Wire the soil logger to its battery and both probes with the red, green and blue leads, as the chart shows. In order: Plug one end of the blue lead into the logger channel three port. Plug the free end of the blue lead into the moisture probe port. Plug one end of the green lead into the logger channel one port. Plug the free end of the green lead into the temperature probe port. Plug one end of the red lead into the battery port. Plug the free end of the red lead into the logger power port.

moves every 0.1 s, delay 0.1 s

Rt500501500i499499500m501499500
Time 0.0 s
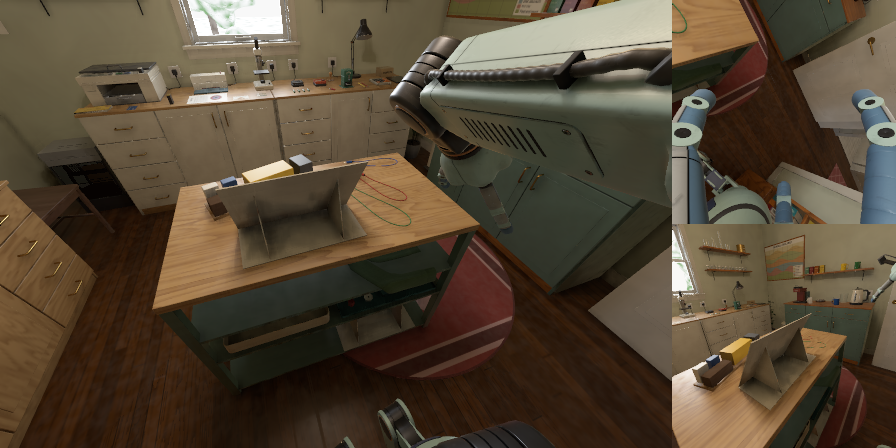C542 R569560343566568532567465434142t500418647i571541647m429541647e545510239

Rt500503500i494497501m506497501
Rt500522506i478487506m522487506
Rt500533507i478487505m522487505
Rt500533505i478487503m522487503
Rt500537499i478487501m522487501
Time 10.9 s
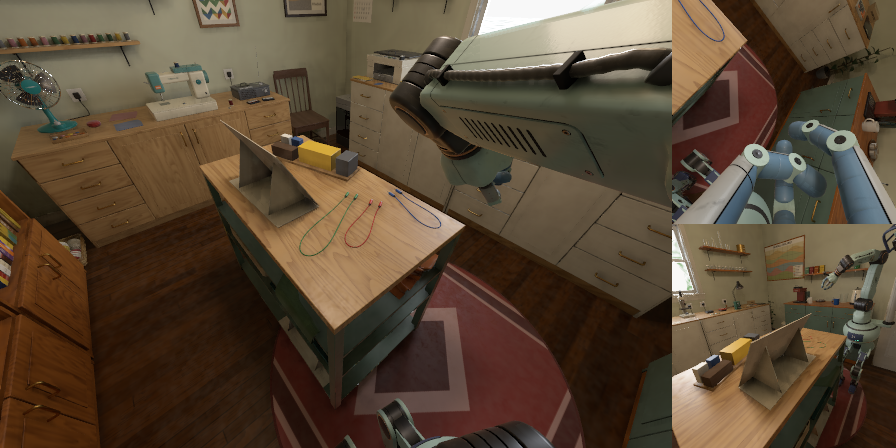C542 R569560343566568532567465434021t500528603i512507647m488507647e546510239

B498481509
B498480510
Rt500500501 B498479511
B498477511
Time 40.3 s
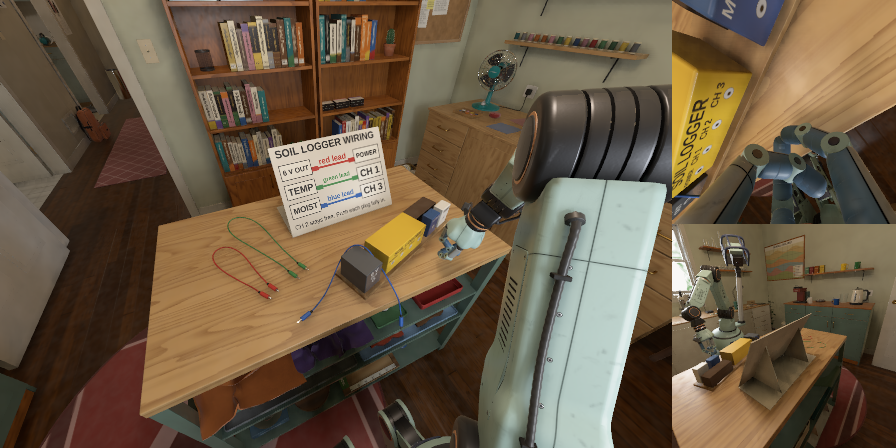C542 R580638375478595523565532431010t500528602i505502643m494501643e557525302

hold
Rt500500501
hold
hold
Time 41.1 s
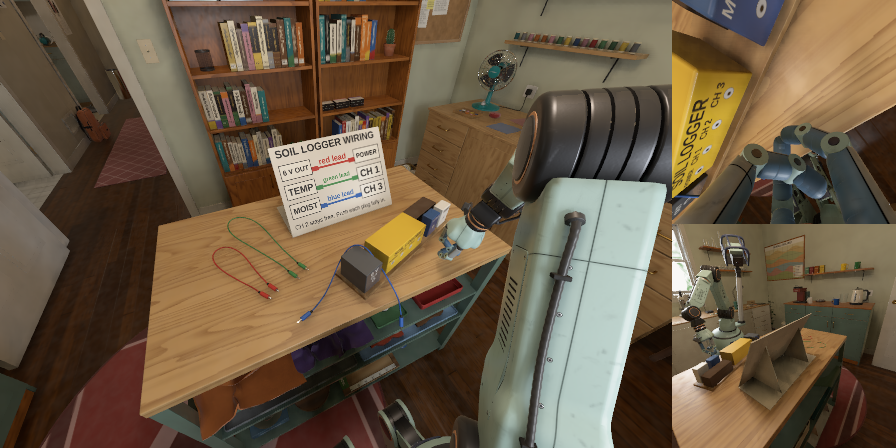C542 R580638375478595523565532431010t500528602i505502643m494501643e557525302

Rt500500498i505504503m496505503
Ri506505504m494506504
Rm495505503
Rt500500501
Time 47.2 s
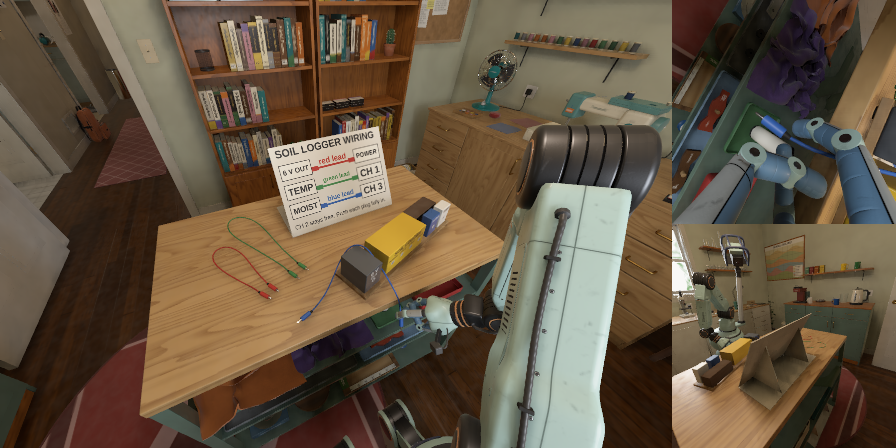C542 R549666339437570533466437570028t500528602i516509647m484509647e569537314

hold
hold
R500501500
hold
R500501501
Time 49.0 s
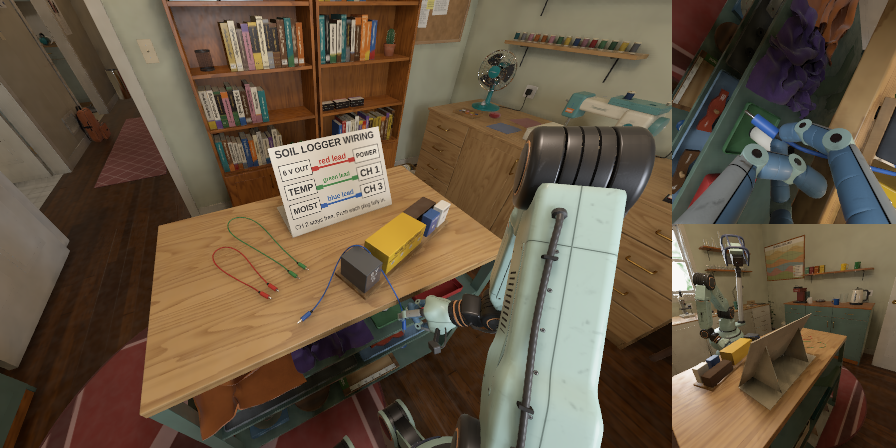C542 R549667339437570533467437570014t500528602i508499641m492499641e569538314

hold
R501499499498501500500
R502498498496504501500
R503497497494506503500
R504496496492507504500
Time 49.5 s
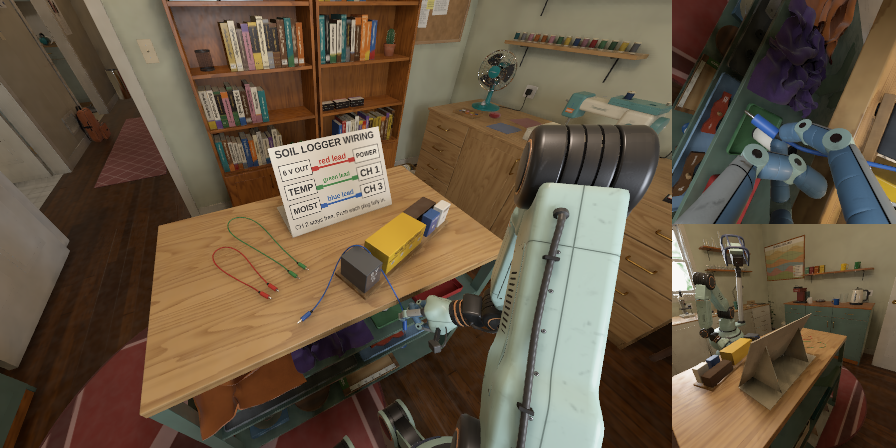C542 R550666338437571533472440575014t500528602i508499641m492499641e570537314

R505495495491508504500
R505493495489510504500
R506492495488512505500
R506492495488512505500
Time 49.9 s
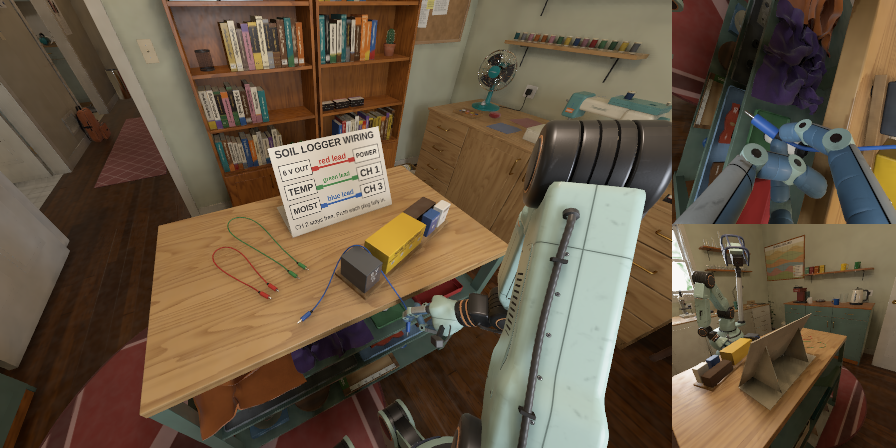C542 R552663336437572531488452587014t500528602i508499641m492499641e570534310

R506491496488512505500
R507490497487512505500
R507490497487512505500
R507490498487513504500
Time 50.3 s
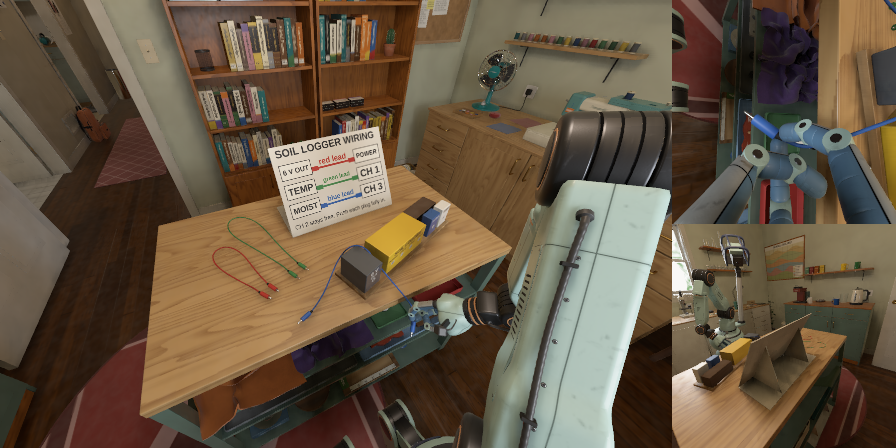C542 R555659334438573529508469595014t500528602i508499641m492499641e569531306

R506489498487513504500
R506488498488512504500
R506489499488512504500
R507488500487513504500
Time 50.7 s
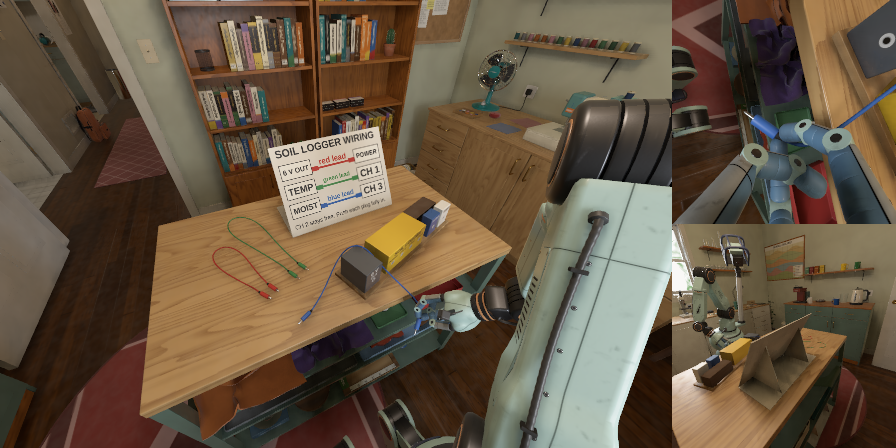C542 R558654333439574527528488595014t500528602i508499641m492499641e567527302

R507487501487513504500
R507487501488513504500
R506487502488513503500
R506487503488513503500
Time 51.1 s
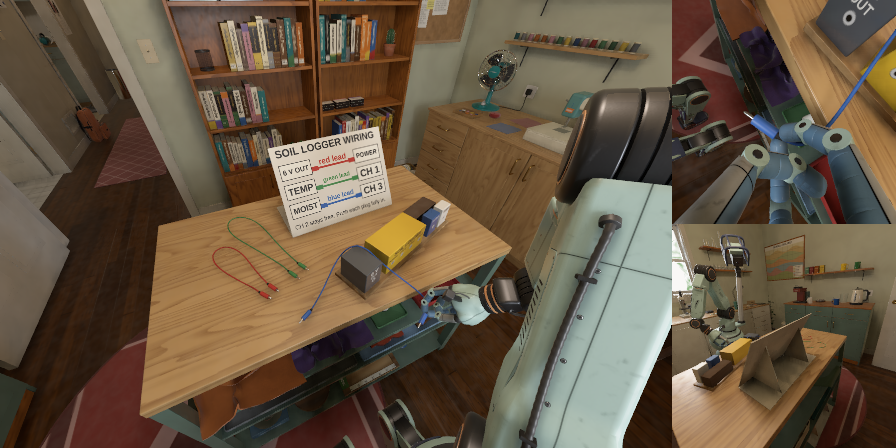C542 R561648334440576525546508588014t500528602i508499641m492499641e565523297

R506487503488513503500
R507486504488513503500
R507486505488514502500
R507487505488514502500
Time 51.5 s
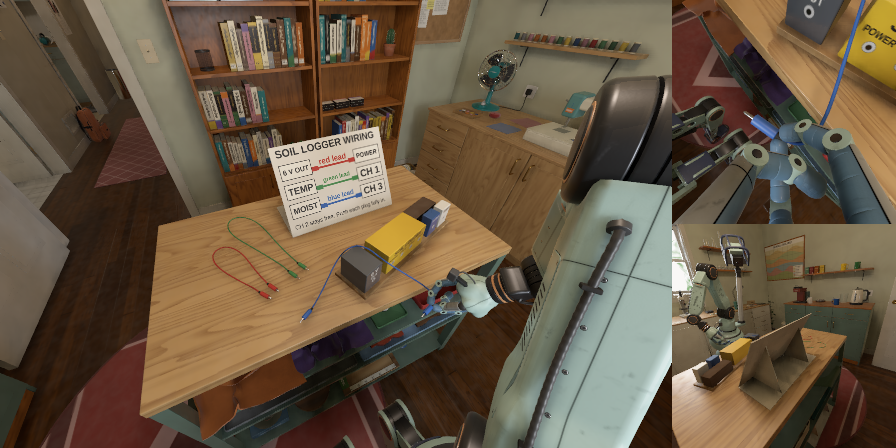C542 R564642335442578523563525574014t500528602i508499641m492499641e562521293

R506487506488514502500
R506487507488514502500
R507487508488514501500
R506488508489513501500
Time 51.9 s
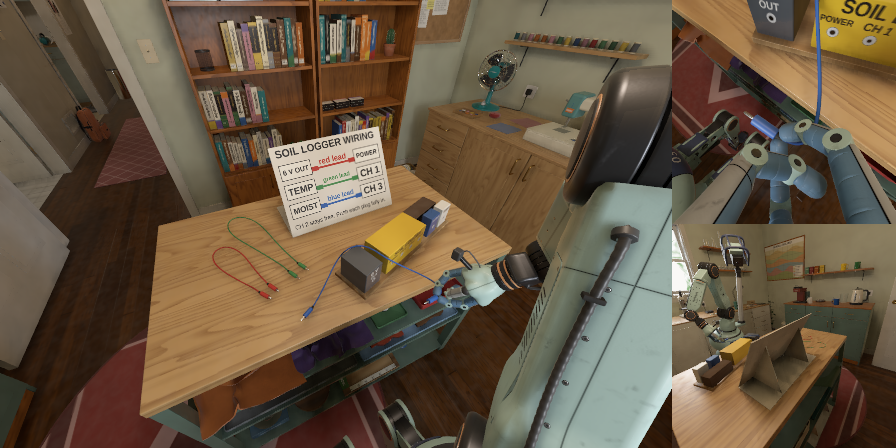C542 R567636338444580521576538553014t500528602i508499641m492499641e559519290

R504492506494508501500
R501498502498503501500
hold
R500500500
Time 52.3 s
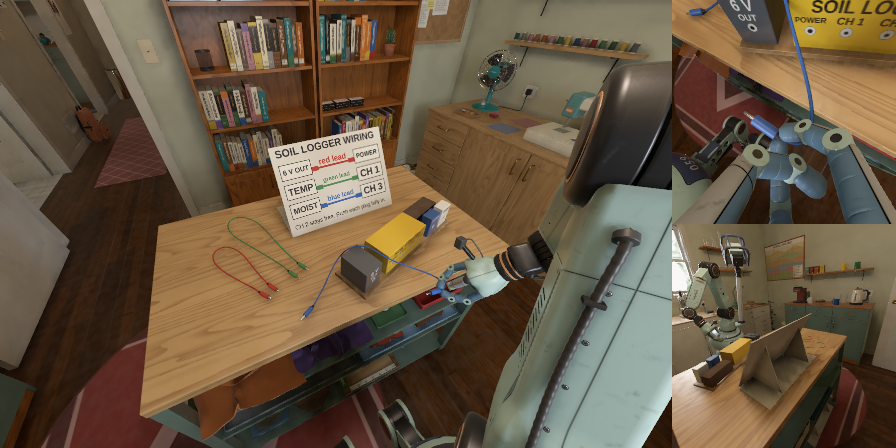C542 R568634340445581520579542545014t500528602i508499641m492499641e559518290

R501499501499501500500
R503495505495507500500
R505491509491512500500
R506490511490514500500
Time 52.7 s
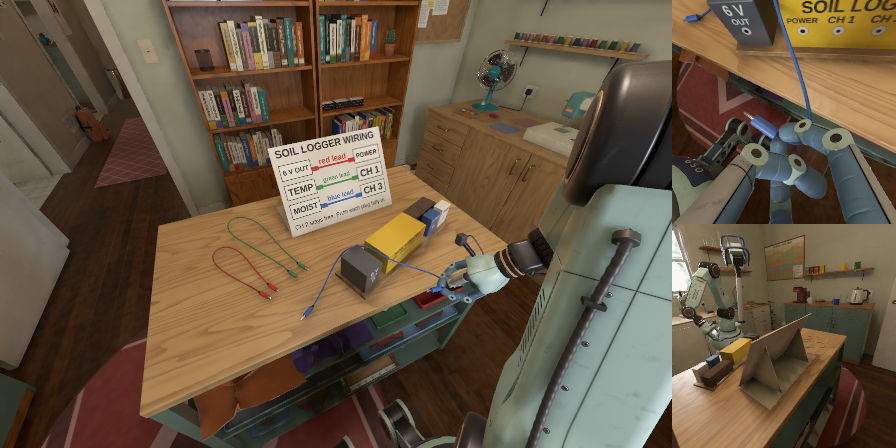C542 R569632342447582520582545534014t500528602i508499641m492499641e558518289

R506490512490515500500
R506491514490516500500
R506492516490516499500
R506494517491516499500
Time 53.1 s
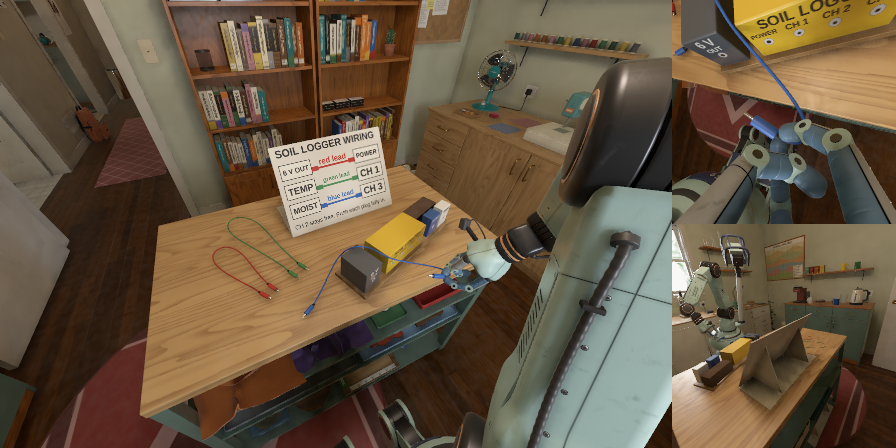C542 R572629348452585519587548507014t500528602i508499641m492499641e556518289

R506495517491516499500
R505497518492516499500
R505499519493516498500
R505502521493517497500
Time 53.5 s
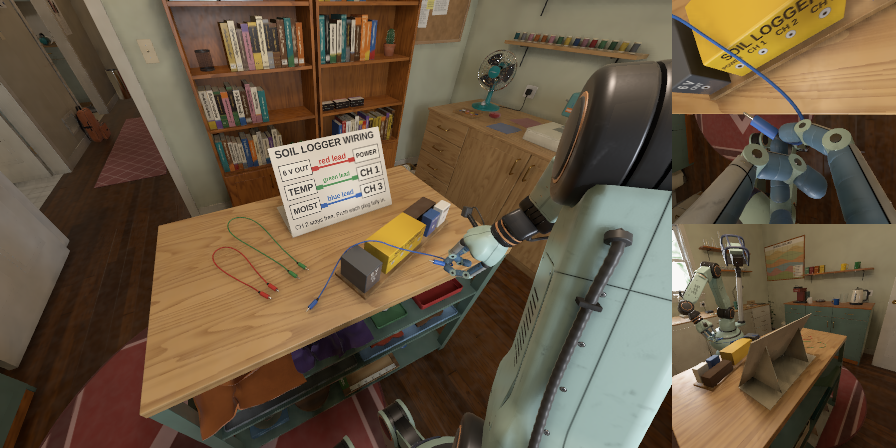C542 R574627356458589519587546480014t500528602i508499641m492499641e556519291

R505505523493517497500
R505508524494517497500
R504511525495517497500
R503514525496517497500
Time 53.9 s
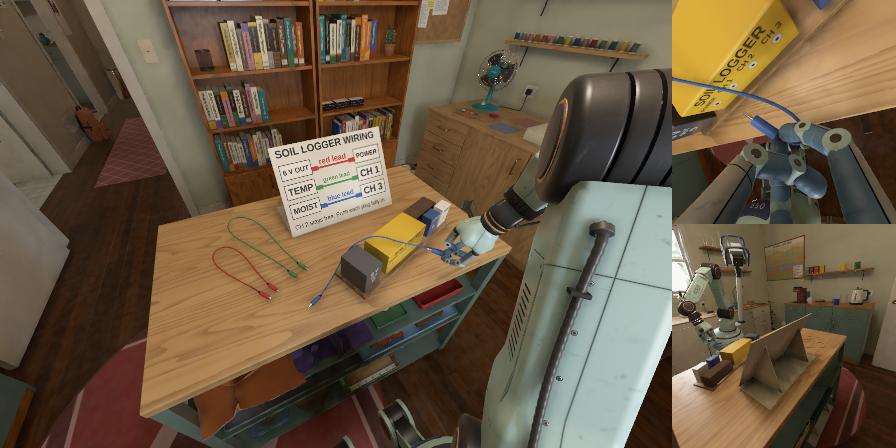C542 R577631366466592520580539454014t500528602i508499641m492499641e557522297

R502516524497515497500
R502516521498513497500
R502515518499511498500
R501512514500508498500
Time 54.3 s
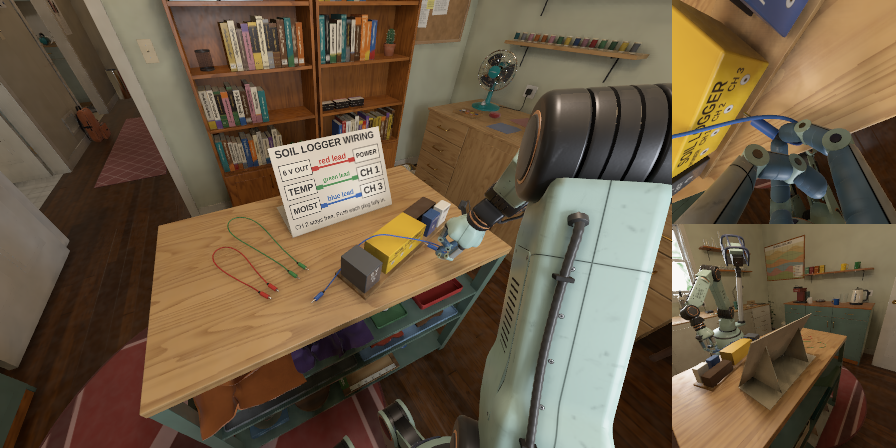C542 R578637376474594522570534437014t500528602i508499641m492499641e558526303

R500510510500506498500
R500505505
R500502502
hold
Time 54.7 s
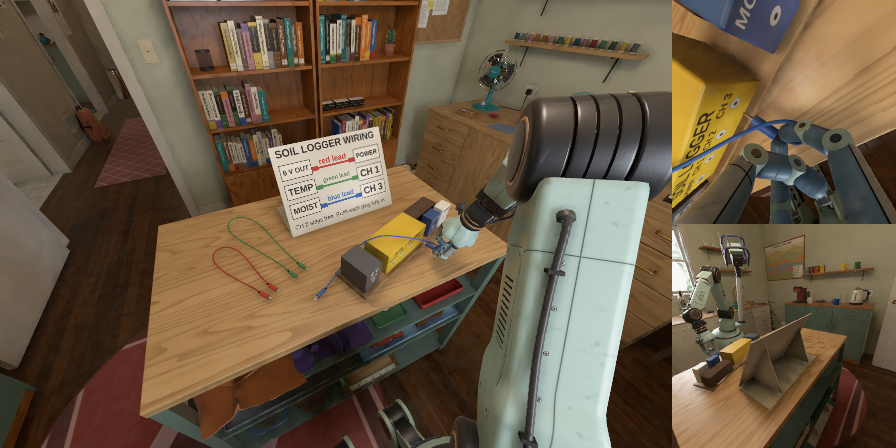C542 R578640379477594523567533434014t500528602i508499641m492499641e558527305

hold
R499500501500502500500
R497500502500504500500
R496500503500505500500
